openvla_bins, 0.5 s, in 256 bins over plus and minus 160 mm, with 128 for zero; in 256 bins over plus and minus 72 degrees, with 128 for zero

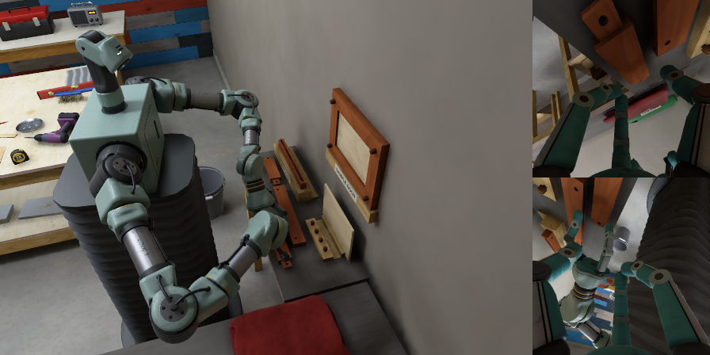R -20 165 1147, -10 17 98, -98 18 -13, 37, tips 0 -62 147, 7 4 147, -8 4 147. L 10 186 1281, 27 96 7, 95 -27 13, 36, tips 0 62 147, 7 -4 147, -7 -4 147. Base. Camera 1841, -5 -76 -65

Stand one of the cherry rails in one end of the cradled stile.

128 128 128 128 128 128 65 128 128 128 128 128 128 128 128 128 128 134 132 127 128 127 64 128 128 128 128 128 128 128 128 128 128 128 128
